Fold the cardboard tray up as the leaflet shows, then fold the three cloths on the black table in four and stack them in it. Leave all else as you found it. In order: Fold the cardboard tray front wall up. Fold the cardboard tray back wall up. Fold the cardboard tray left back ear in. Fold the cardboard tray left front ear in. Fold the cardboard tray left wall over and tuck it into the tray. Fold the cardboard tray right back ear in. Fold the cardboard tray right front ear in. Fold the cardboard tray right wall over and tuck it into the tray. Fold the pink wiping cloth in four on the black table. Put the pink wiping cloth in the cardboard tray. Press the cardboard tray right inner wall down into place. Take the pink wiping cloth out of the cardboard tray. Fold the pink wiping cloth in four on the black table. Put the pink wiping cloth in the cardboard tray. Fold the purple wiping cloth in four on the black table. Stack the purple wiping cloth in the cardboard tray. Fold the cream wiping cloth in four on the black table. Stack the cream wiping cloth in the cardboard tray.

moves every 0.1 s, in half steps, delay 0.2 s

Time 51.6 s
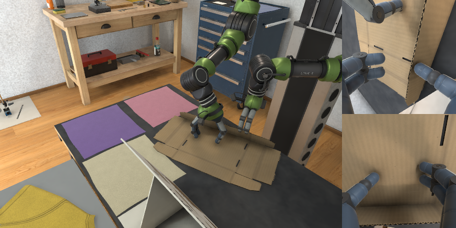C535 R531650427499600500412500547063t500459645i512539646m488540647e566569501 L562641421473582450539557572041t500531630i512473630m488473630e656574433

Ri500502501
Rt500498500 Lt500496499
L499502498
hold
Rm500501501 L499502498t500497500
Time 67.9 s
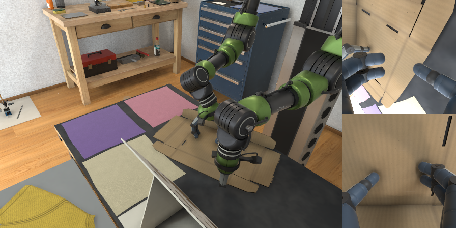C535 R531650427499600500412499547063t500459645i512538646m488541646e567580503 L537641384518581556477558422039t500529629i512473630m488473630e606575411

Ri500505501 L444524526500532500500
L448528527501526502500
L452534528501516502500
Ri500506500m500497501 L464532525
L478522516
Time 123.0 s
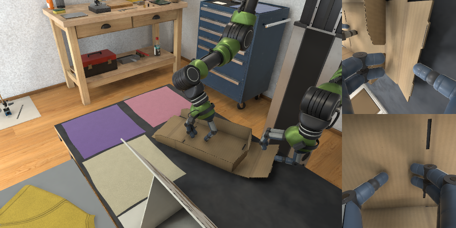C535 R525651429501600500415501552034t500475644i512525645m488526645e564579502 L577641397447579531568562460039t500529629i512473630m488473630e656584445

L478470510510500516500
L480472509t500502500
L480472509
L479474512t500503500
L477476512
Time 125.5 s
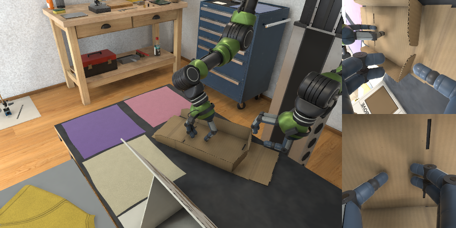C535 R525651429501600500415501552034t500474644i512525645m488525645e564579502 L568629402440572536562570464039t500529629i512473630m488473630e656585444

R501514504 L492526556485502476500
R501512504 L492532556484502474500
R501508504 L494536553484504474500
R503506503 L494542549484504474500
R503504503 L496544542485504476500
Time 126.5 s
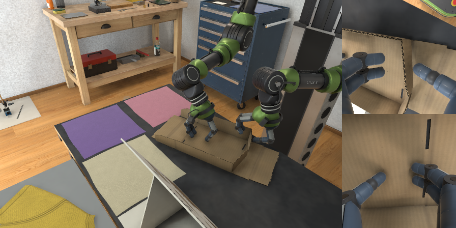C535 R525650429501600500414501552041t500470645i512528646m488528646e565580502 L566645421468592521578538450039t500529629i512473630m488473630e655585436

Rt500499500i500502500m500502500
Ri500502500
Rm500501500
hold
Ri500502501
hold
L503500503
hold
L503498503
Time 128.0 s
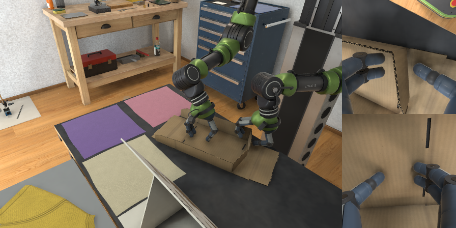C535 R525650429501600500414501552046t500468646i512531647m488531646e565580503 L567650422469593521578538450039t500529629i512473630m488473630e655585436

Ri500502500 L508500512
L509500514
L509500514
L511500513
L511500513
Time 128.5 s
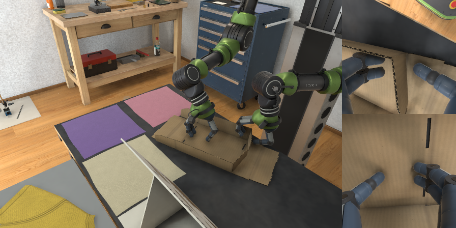C535 R525650429501600500414501552046t500468646i512531646m488531646e565580503 L568650424469593521578538450039t500529629i512472630m488473630e657585435

L511498513
L509498514
L508498512i500499500
L508500510
L505500509
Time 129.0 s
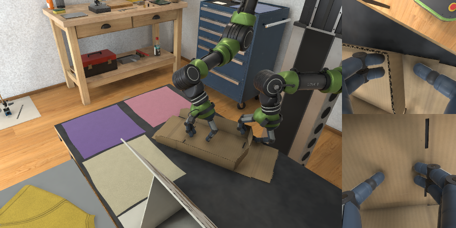C535 R525650429501600500415501552046t500468646i512532646m488531646e565580503 L570650427469593521578538450039t500529629i512472631m488473630e659585435

Ri500500501 L504500505
hold
Li500501500
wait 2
R501498502
R501496502i500500499
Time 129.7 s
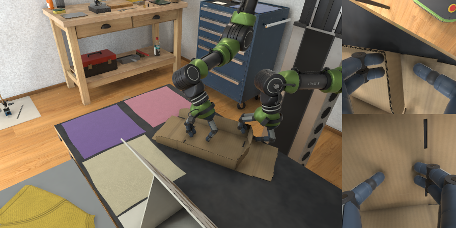C535 R525650429501600500415500552046t500468646i512531647m488531646e565580503 L571650428469593521578538450040t500529629i512472631m488473630e660584435

R501494502
R503492501 L501500504
L502500506
L505500507
L505498507
L505498507
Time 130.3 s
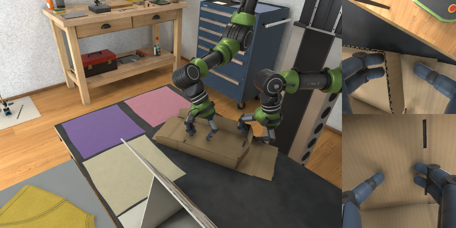C535 R525649429501600500415501552046t500468646i512531646m488531646e565580503 L571650428469593521578538450039t500529629i512472631m488473630e660584435

hold
hold
hold
R501500502500498500500 L499484498500498500500
R501500502500496500500 L499468496501496502500
R501500502500494500500 L499460496502488506500
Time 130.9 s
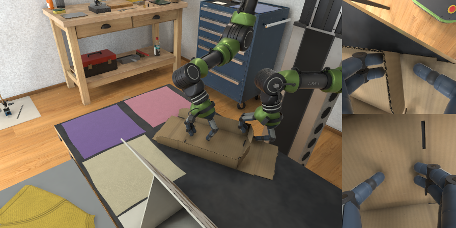C535 R525649429501600500414501552046t500468646i512531646m488531646e565580503 L572650429469593521578538450039t500529629i512472631m488473630e661584435

R500500500500494500500 L502462499503482509500
R500500500498494501500 L503466501505476513500
R503502501498492501500 L501468504505476515500
R503502501500492500500 L502474506505474515500
R503502501501492502500 L503478508507476513500
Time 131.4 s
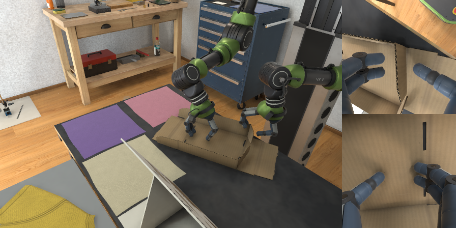C535 R525649429501600500413501549046t500468646i512531646m488531646e564579502 L571643429463591519581542458039t500529629i512472631m488473630e664584436

R500500500501494502500 L503486509507476513500
R501500502501494502500 L501490508506480511500
L501496508503486508500
R501500502500498500500
R501500502 L501498502501498502500
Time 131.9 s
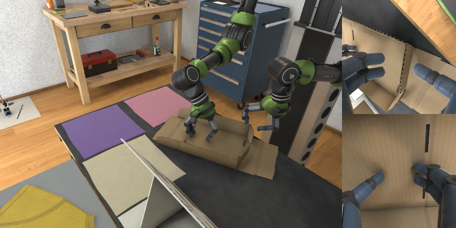C535 R525650429500600500410500544046t500468646i512531646m488531646e564579501 L571639430451586515582551475039t500529629i512472631m488473630e670582437

L501498502
hold
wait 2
R503502501
R503508501
R501512502
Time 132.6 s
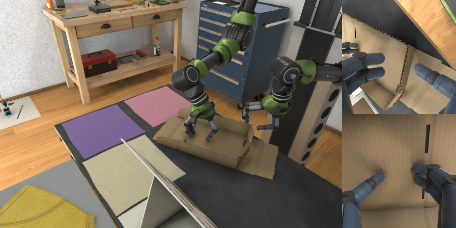C535 R525650429500600500410500543046t500468646i512531646m488531646e564579501 L571638430449585514582553478039t500529629i512472631m488473630e671582437

R501516502
R501520502
R501522502i500500501
Rm500500501
hold
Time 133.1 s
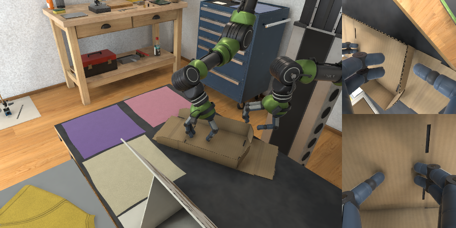C535 R525650429500600500410500543046t500468645i512531646m488531646e563579501 L571638430449585514582553478039t500529629i512472631m488473630e671582437

hold
hold
Ri500500502m500500502
Rt500500501
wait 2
Ri500501501m500501501
hold
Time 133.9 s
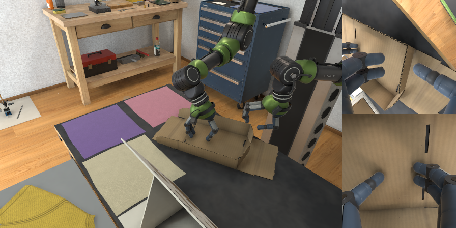C535 R525650429500600500410500543046t500468645i512530647m488530647e564579501 L571638431449585514582553478039t500529629i512472631m488473630e671582437

hold
Rm500502501 L500502506501494502500
L502504516501488502500
L502506523501482504500
Ri500502501 L501506521501480504500
L499506520501478504500
R501524502t500500501 L496506518501478504500
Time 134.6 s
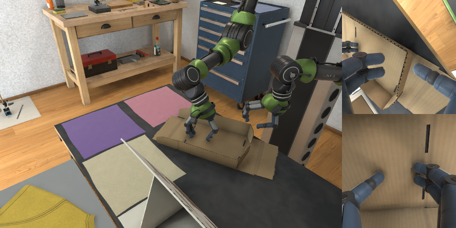C535 R525650429500600500410500543046t500468645i512531647m488531647e564579501 L572639433447584511582554484039t500529629i512472631m488473630e672581435

L494508519501476504500
L490510519499476504500
L486512515499476504500
Rm500502501 L481514511501476504500
L477514506501476504500
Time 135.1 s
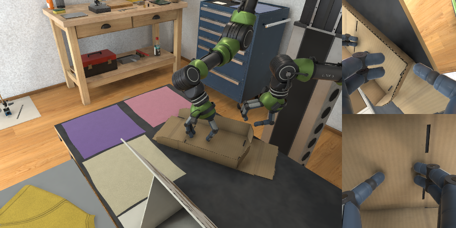C535 R525650429500600500410500543046t500468646i512531647m488531647e564579501 L571640437443582501582557498039t500529629i512472631m488473630e674581432

L473512503501478502500
L473508495501482502500
L474504486500486500500
L474500473
Rt500499501 L477500466
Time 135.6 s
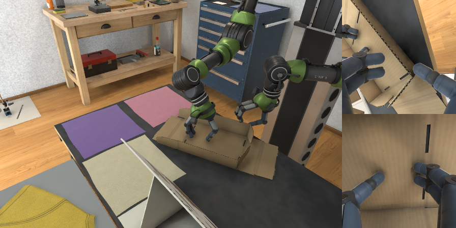C535 R525650429500600500410500543046t500468646i512531647m488531647e563579501 L566643438442581491580559512039t500529629i512472631m488473630e670582430

L482498473t500500501
hold
hold
hold
hold
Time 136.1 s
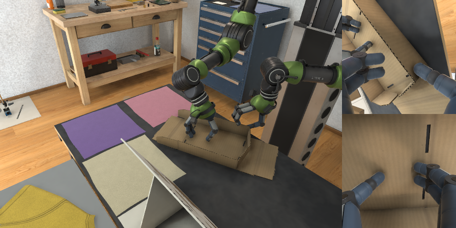C535 R525650429500600500410500543046t500468646i512531647m488531647e563579501 L563642433442581490580558514040t500530630i512472631m488473630e666583432

hold
hold
Lt500498500
hold
hold
Rt500498500
hold
Lt500497499
hold
Rm500503501
hold
Rt500499501i500502501
hold
hold
Ri500502501
hold
hold
hold
Lt500497499
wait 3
Lt500497500
hold
Rt500498501
Rt500498502m500503502
hold
Ri500502501
R501524504 Lt500497499
hold
Rt500497501m500503501 L499502504
L506502517
L518502526500502500500t500497499
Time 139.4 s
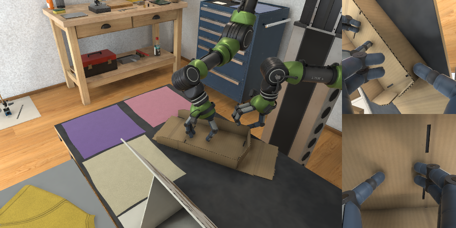C535 R525650429500600500410500543045t500469646i512531647m488531647e563579501 L563642433442581490580558514040t500529630i512472631m488473630e666583432

L526502527500506500500t500501500
Rt500497500 L534502518500510500500
L541502507500516500500t500503501
L545502495500520500500
L550500486502524499500
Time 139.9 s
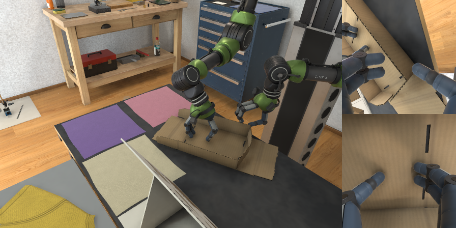C535 R525650429500600500410500543046t500468646i512531647m488531646e563579501 L568643438442581492580559511038t500528629i512472631m488473630e670582430

L552500479502524499500
L553500475500524500500
L551504471500524500500
L551508469500524500500
Ri500503501 L548516468500524500500
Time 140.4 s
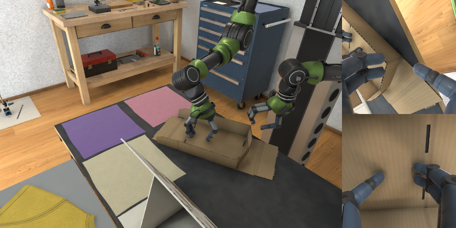C535 R525650429500600500410500543046t500468645i512531646m488531646e564579501 L579643435441581503581559497040t500529630i512472631m488473630e681578432

L545520467500522500500
Rt500497501m500504501 L542524468498522501500
L536528470498522501500
L527530474498518501500
L517532477499514498500
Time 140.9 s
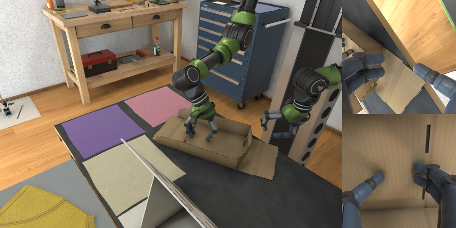C535 R525650429500600500410500543046t500468645i512531646m488531646e564579501 L589646428442581513579559483040t500529630i512472631m488473630e688574444

L508534480499508498500
Rm500504502 L498538482
L495534485
L494520489
L496508495500500500500
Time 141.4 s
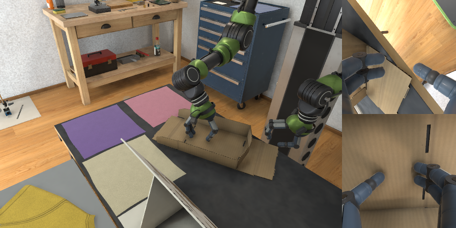C535 R525650429500600500410500543046t500468645i512531646m488531646e564579501 L592653424444581518577559476040t500529630i512472631m488473630e686574452

Rt500496502
hold
hold
hold
Rt500496501i500502501
L497502497
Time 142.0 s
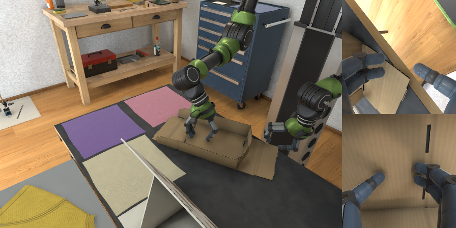C535 R525650429500600500410500543046t500468646i512531647m488531647e563579501 L592655423444581518577559476040t500529630i512472631m488473630e684575452

hold
Rt500496501
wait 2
L492502496
L488502491
Rt500495500 L483502489
L483502487
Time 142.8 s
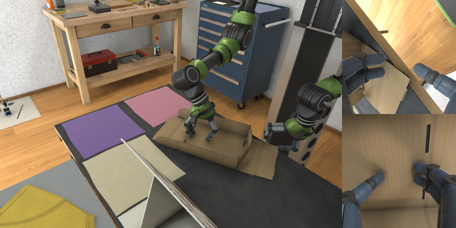C535 R525650429500600500410500543046t500468646i512531647m488531647e563579501 L591655422444581518577559476040t500529630i512472631m488473630e683575452

L486500490
Rt500496501 L491500493
L496492495
L497484497
Ri500503501 L497478499
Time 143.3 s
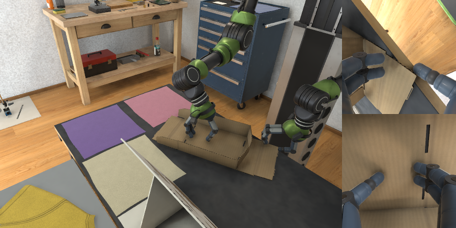C535 R525650429499600500410499543046t500468645i512530647m488530647e564579501 L589655420444581518577559476040t500529630i512472631m488473630e680576452

Rm500505501 L497476499
L495474498
L495472498
Ri500503501 L490472497500502500500t500499499
L488474496500504500500
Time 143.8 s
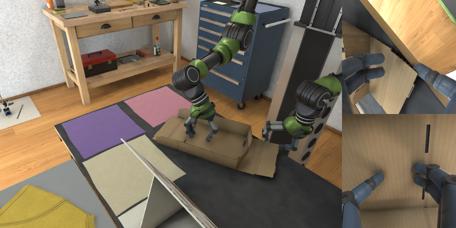C535 R525650429500600500410500543046t500468645i512531646m488531646e564579501 L588651420444581518577559476040t500530630i512472631m488473630e681576452

Rm500505502 L490482495
L492490496
Rt500496502
Ri500504502
Lt500498500
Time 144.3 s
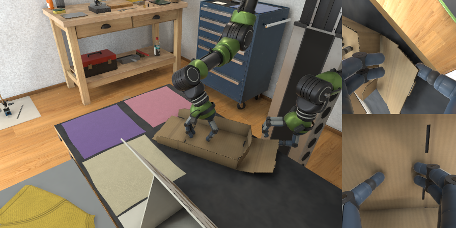C535 R525650429500600500410500543046t500468645i512531646m488531646e564579501 L587646419444581518577559475040t500530629i512472631m488473630e680576452

Rm500505501 L497498499
Ri500503501 L490490497500502500500
L483480495500504500500
Rt500495501 L477470495500506500500
L475464496499506498500t500498499
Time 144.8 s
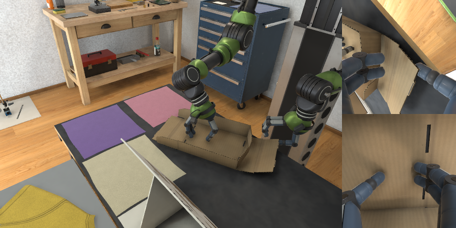C535 R525650429500600500410500543046t500469646i512531647m488531647e564579501 L586645419444581519576559475040t500529630i512472631m488473630e680577452

L472462499499506498500
L470462498500506500500
L464462496500506500500
L461464493502506499500
L454466491502506499500
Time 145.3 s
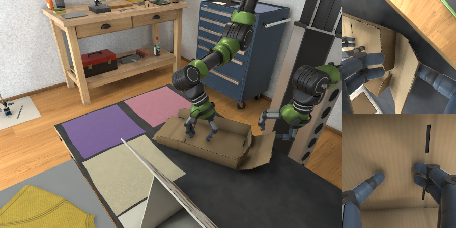C535 R525650429500600500410500543046t500468646i512531647m488531647e563579501 L581638419445581521575559471040t500529629i512472631m488473630e677578449

Rt500495500 L451468488500506500500
L447472487500506500500
Rt500495500 L444474486500506500500
Rt500495501 L441478485500506500500
L441482485500506500500
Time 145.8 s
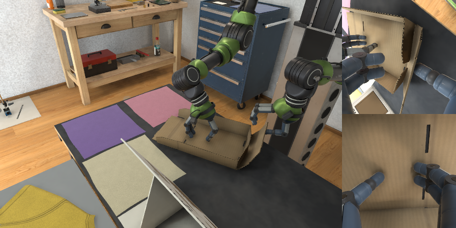C535 R525650429500600500410500543046t500468645i512531646m488531646e564579501 L572631417446581523574559468039t500529629i512472631m488473630e668582444

L445488488
L447490489t500499500
L455494493
L463496496
Rm500506502 L476500498
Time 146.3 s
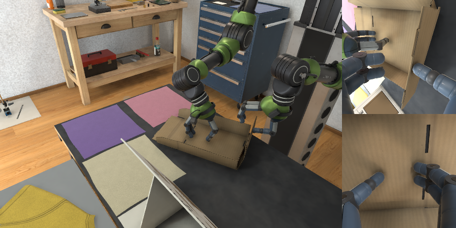C535 R525650429499600500410499543046t500468645i512531646m488531646e564579501 L560627414447581525573559466039t500529629i512472631m488473630e656585439

hold
L496500499
Rt500495502i500504501 Lt500500501
hold
L496500499
L487500500
L477498502500502500500
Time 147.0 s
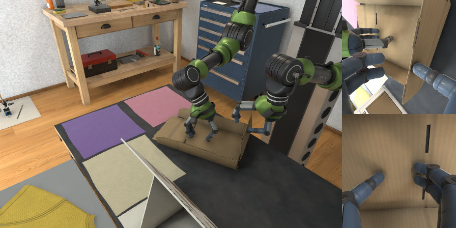C535 R525650429500600500410500543046t500468645i512531647m488531647e564579501 L556627414447581525573559466039t500529630i512472631m488473630e652585437

L476500504t500500499
L477502506
L479506507
L479508507
L480512509
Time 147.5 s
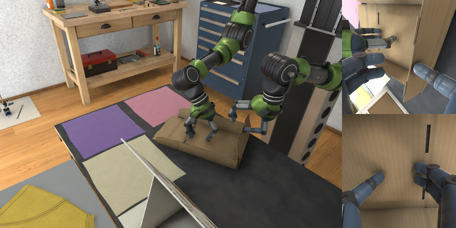C535 R525650429500600500410500543046t500468646i512531646m488531647e563579501 L553626414447581525573559465040t500530630i512472631m488473630e649586435

L482516509
L483518506t500498500
L487518505
L491514503
Rm500506502 Lt500500501
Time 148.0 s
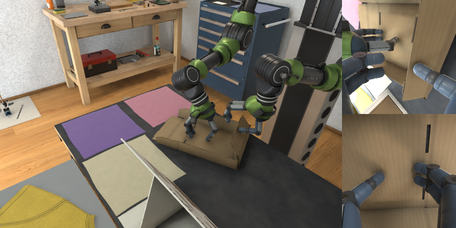C535 R525650429500600500410500543046t500468646i512531647m488531647e563579501 L550628416447581525573559465039t500529629i512472631m488473630e647586434

hold
Lt500501501
hold
Rt500494501 L496504501t500502501
L494510502499500498500t500502502
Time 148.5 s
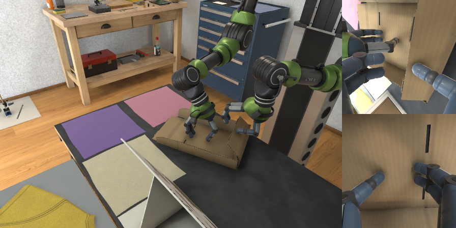C535 R525650429500600500410500543046t500468646i512531647m488531647e563579501 L549630416447581525573559465038t500528629i512472631m488473630e646586434

L492516503499500496500
Ri500504502 L492522503497500492500t500502502
L492526503497500491500
L494528502497500491500t500504501
L494530502496500489500
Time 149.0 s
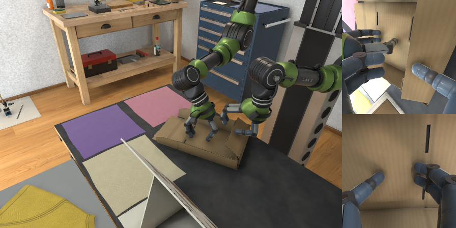C535 R525650429500600500410500543046t500468646i512531647m488531647e563579501 L548632417449583524574557464038t500527629i512472631m488473630e645586434

Rm500507501 L496528501494500489500
L498528501494500489500t500506502
Ri500505501 L500526500497500491500
L502522499497500492500t500507502
hold
